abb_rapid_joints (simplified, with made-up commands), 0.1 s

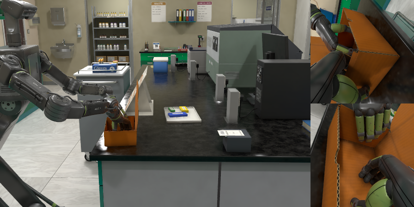R joints 59 32 -79 85 72 -45 -11, 508 -53 17, -1 1 -100, 49 87 0, 42, tips 15 17 124, 21 76 125, 4 72 125, -13 76 122, -28 78 110. L joints 36 37 -50 96 66 -45 -66, 521 93 37, 55 -7 -83, 3 100 -6, 15, tips 16 -37 122, 21 -68 125, 4 -66 125, -12 -64 122, -28 -66 110. Torso joints 442. Base. Camera 568 -1660 600, 8 97 -25, 100 -8 -1
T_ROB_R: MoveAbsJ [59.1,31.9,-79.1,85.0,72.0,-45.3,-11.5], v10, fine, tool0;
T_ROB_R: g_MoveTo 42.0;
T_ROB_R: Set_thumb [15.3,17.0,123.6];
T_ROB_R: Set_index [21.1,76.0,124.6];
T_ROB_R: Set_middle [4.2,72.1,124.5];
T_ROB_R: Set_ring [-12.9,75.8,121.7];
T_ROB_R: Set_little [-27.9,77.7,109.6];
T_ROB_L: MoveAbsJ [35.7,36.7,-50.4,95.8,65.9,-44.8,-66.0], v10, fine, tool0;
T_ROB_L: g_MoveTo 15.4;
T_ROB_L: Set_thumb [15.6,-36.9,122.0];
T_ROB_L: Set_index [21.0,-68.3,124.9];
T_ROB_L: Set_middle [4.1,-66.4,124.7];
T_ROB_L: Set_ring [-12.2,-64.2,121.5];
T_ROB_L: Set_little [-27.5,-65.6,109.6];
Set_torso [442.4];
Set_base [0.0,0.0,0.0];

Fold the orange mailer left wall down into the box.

T_ROB_R: MoveAbsJ [57.9,31.7,-79.7,83.9,71.8,-44.2,-12.6], v100, fine, tool0;
T_ROB_R: g_MoveTo 27.2;
T_ROB_R: Set_thumb [15.3,26.7,122.7];
T_ROB_R: Set_index [21.1,73.1,124.6];
T_ROB_R: Set_middle [4.1,73.0,125.2];
T_ROB_R: Set_little [-28.0,77.8,109.6];
T_ROB_L: MoveAbsJ [36.0,36.8,-50.3,95.8,66.2,-45.1,-66.0], v20, fine, tool0;
T_ROB_L: g_MoveTo 0.4;
T_ROB_L: Set_thumb [16.7,-46.5,119.2];
T_ROB_L: Set_index [20.5,-59.3,122.9];
T_ROB_L: Set_middle [4.2,-61.4,123.7];
T_ROB_L: Set_ring [-12.2,-62.4,121.0];
T_ROB_L: Set_little [-27.7,-64.4,109.6];
